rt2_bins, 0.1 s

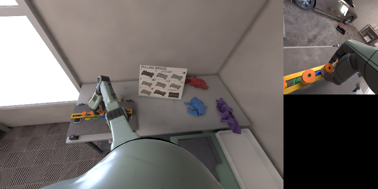R 493 412 136, 0 0 -100, -86 51 0, 15, tips 19 32 148, 21 78 150, 8 53 85, -13 48 75. Base. Head 10 53. Camera 104 14 948, 60 10 -80, 17 -98 0

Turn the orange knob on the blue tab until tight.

0 128 128 128 127 128 103 255 128 128 128 128 128 128 128 128 127 128 128 127 128 128 128 128 128
